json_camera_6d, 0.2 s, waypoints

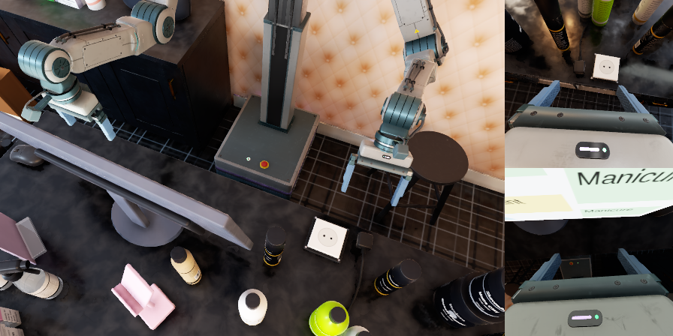R -405 -102 829, 0 50 86, -92 -34 19, 110. L 284 61 805, -19 89 42, -95 -27 14, 110. Camera 859, 0 -51 -86
{"right": {"position": [-0.405, -0.102, 0.829], "rotation": [-0.386, 0.796, -0.466, -0.923, -0.335, 0.191], "gripper": 0.110}, "left": {"position": [0.284, 0.061, 0.805], "rotation": [-0.241, 0.371, -0.897, -0.952, -0.271, 0.144], "gripper": 0.110}}

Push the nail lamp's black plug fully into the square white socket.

{"right": {"position": [-0.405, -0.102, 0.829], "rotation": [-0.386, 0.796, -0.466, -0.923, -0.334, 0.193], "gripper": 0.110}, "left": {"position": [0.273, 0.109, 0.794], "rotation": [-0.211, 0.252, -0.945, -0.957, -0.250, 0.147], "gripper": 0.110}}
